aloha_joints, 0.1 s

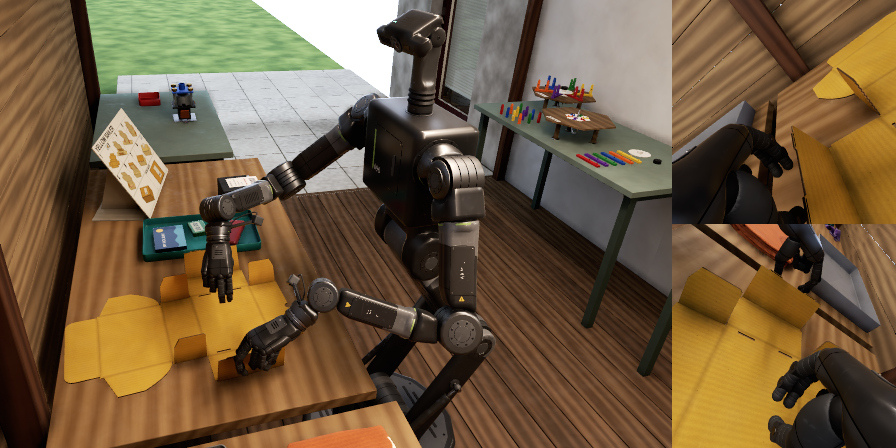R joints 44 19 -49 80 66 -69 -40, 482 -23 872, 0 1 -100, 21 98 1, 15, tips 16 34 122, 24 63 124, 6 64 124, -10 40 65, -21 39 59. L joints 3 27 -18 113 -2 -62 38, 469 250 864, 26 3 -96, -96 -12 -26, 39, tips 15 -20 124, 23 -74 125, 6 -74 125, -10 -40 66, -21 -39 59. Torso joints 373. Base. Camera 656 1136 1728, -33 -81 -48, -94 35 5
[0.059, 0.479, -0.311, 1.970, -0.027, -1.076, 0.655, 0.41, 0.015, -0.020, 0.124, 0.023, -0.074, 0.125, 0.006, -0.074, 0.125, -0.010, -0.040, 0.066, -0.021, -0.039, 0.059, 0.766, 0.336, -0.860, 1.397, 1.158, -1.200, -0.692, 0.15, 0.016, 0.034, 0.122, 0.024, 0.063, 0.124, 0.006, 0.064, 0.124, -0.010, 0.040, 0.065, -0.021, 0.039, 0.059, 0.373, 0.000, 0.000, 0.000]

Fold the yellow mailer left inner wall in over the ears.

[0.047, 0.454, -0.324, 1.924, -0.065, -1.028, 0.666, 0.41, 0.015, -0.019, 0.124, 0.023, -0.073, 0.125, 0.007, -0.074, 0.125, -0.010, -0.041, 0.066, -0.021, -0.039, 0.059, 0.750, 0.285, -0.885, 1.287, 1.166, -1.159, -0.793, 0.20, 0.015, 0.027, 0.124, 0.024, 0.066, 0.125, 0.006, 0.066, 0.125, -0.010, 0.040, 0.066, -0.021, 0.039, 0.059, 0.373, 0.000, 0.000, 0.000]
